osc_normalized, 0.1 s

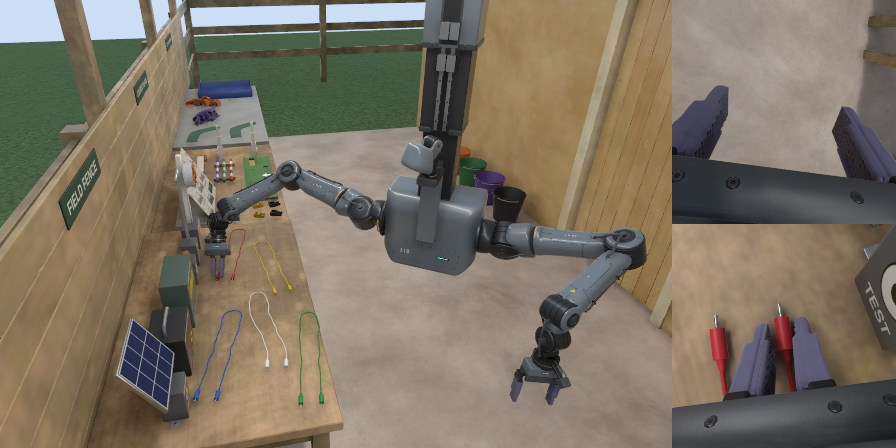R 233 -786 19, 53 24 -81, 42 -91 0, 21. L 395 402 23, 14 -6 -99, 37 -92 11, 94. Base. Camera 1463 249 1127, -80 -34 -50, -39 92 0

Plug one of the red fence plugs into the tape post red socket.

[0.000, 0.000, 0.000, 0.000, 0.000, 0.000, 1.00, 0.000, 0.000, 0.000, 0.000, 0.000, 0.000, -1.00, 0.000, 0.000, 0.000]
